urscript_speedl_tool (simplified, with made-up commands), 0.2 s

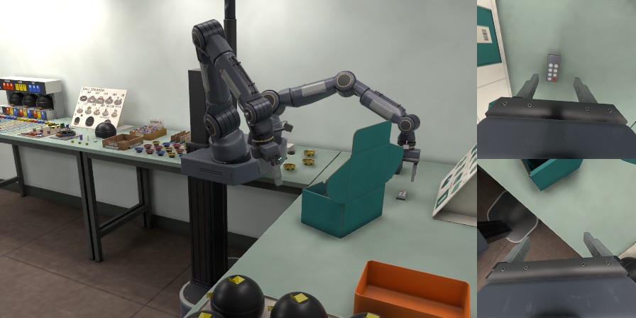R 102 474 1306, 20 98 7, 34 0 -94, 108. L 667 605 1645, -1 100 0, -89 -1 45, 71. Base. Camera 1475, 0 30 95, 100 1 0

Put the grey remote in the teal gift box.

right: speedl(in_tool([0.000, 0.000, 0.000, 0.00, 0.00, 0.00]), a=5)
right: rq_move(4)
left: speedl(in_tool([-0.017, -0.015, 0.017, 0.04, -0.02, -0.03]), a=5)
left: rq_move(89)
set_base([0.000, 0.000, 0.00])
